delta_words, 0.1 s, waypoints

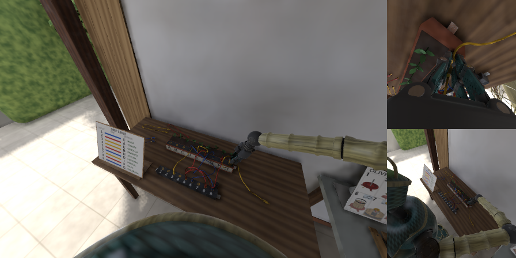R 274 744 513, -34 94 2, -5 0 -100, 12. Base. Head 23 42. Camera 860, 0 66 75, 100 0 0

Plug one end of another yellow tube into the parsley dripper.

R right 1 down 6 tipaway 0 close 11 B500500500 E498500
